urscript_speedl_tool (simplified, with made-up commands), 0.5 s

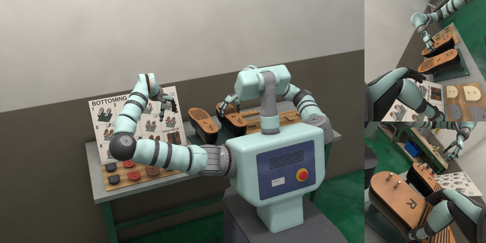R 205 758 1346, 1 100 -1, -95 0 -31, 72, tips 12 -1 104, 18 82 105, 3 85 105. L -85 664 1185, 0 100 0, -58 0 -82, 80, tips 13 7 104, 18 -85 105, 3 -86 105. Base. Camera 913, -2 51 86, 100 4 0

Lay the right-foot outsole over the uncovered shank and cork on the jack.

right: speedl(in_tool([0.000, 0.000, 0.000, 0.00, 0.00, 0.00]), a=5)
right: rq_move(0)
right: set_thumb([0.001, -0.020, -0.002])
right: set_index([0.000, 0.015, -0.002])
right: set_middle([0.000, 0.012, 0.000])
left: speedl(in_tool([0.000, 0.000, 0.000, 0.00, 0.00, 0.00]), a=5)
left: rq_move(38)
left: set_thumb([0.000, -0.004, -0.001])
left: set_index([0.000, 0.004, 0.000])
left: set_middle([0.000, 0.005, 0.000])
set_base([0.000, 0.000, 0.000])
